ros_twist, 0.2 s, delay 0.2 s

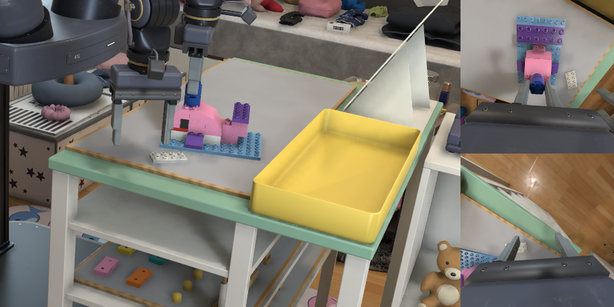R 473 -364 75, 0 0 -100, -76 -65 0, 74. L 474 -159 120, 0 1 -100, 30 -96 -1, 30. Base. Camera 1007 -1461 545, -30 88 -37, 92 36 12

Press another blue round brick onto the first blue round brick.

right_twist: {linear: {x: 0.000, y: 0.000, z: 0.000}, angular: {x: 0.00, y: 0.00, z: 0.00}}
right_gripper: {position: 0.074}
left_twist: {linear: {x: -0.002, y: 0.001, z: -0.008}, angular: {x: 0.00, y: 0.00, z: 0.00}}
left_gripper: {position: 0.000}
cmd_vel: {linear: {x: 0.000, y: 0.000}, angular: {z: 0.00}}
